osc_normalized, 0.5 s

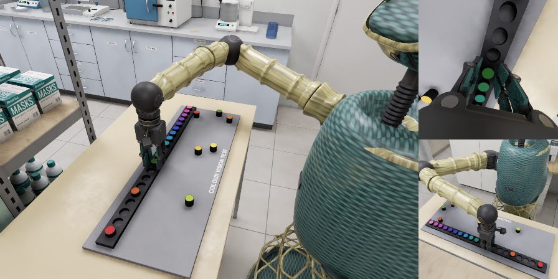R 666 72 904, 0 -1 -100, 100 6 0, 35. Camera 315 646 1486, 22 -77 -60, -95 -31 4

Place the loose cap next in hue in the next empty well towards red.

[-0.009, -0.037, 0.108, 0.000, 0.000, 0.000, 0.36]
